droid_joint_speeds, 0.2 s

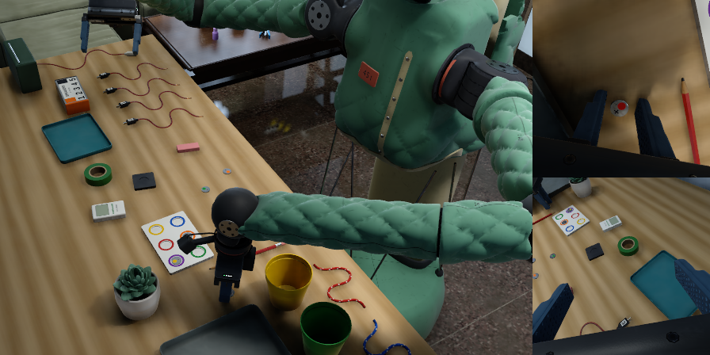R joints 15 70 14 121 -78 70 -16, 648 -452 217, 56 62 -55, 75 -67 1, 110. L joints 105 42 -108 103 -82 74 13, 795 161 16, 6 -6 -100, -72 -69 0, 32. Torso joints 514. Camera 1284 744 977, -53 -53 -66, -74 67 5

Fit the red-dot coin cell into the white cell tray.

[0.00, 0.00, 0.00, 0.00, 0.00, 0.00, 0.00, 0.00, -0.01, 0.01, -0.01, 0.01, -0.01, -0.01, 0.00, 0.71, 0.000]
